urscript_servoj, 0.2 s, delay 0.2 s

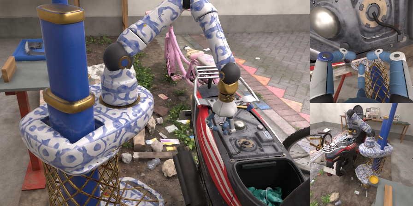R joints 20 48 -50 119 63 44 65, 273 -349 32, 7 1 -100, -100 -6 -7, 29, tips 0 -23 133, 19 11 133, -19 11 133. Torso joints 479. Base. Camera -671 -775 705, 68 55 -49, 64 -76 3
servoj([0.3553, 0.8322, -0.8754, 2.0699, 1.0946, 0.7679, 1.1265])
rq_move(204)
set_thumb([0.000, -0.023, 0.133])
set_index([0.019, 0.011, 0.133])
set_middle([-0.019, 0.011, 0.133])
set_torso([0.479])
set_base([0.000, 0.000, 0.0000])

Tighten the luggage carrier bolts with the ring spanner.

servoj([0.2979, 0.7849, -0.8772, 2.1710, 1.1276, 0.7173, 1.1445])
rq_move(208)
set_thumb([0.000, -0.018, 0.131])
set_middle([-0.020, 0.011, 0.133])
set_base([0.000, 0.000, 0.0002])
